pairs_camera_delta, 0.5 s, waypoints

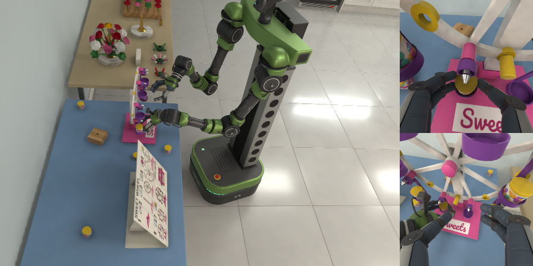R -251 -217 1896, -81 50 30, -30 -80 53, 51, tips 0 -35 146, 12 33 146, -12 34 147. L -334 -37 1925, -83 45 35, -8 -70 71, 35, tips 0 27 145, 12 -25 146, -12 -26 147. Base. Camera 1495, 13 -68 -73

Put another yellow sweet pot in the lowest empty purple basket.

R: grip=+1 thumb thumb_x=+0 thumb_y=+0 thumb_z=+0 index index_x=+0 index_y=+0 index_z=+0 middle middle_x=+0 middle_y=+0 middle_z=+0 | L: position x=+0 y=+0 z=+0 grip=+15 thumb thumb_x=+0 thumb_y=+8 thumb_z=+0 index index_x=+0 index_y=-8 index_z=+0 middle middle_x=+0 middle_y=-8 middle_z=+0
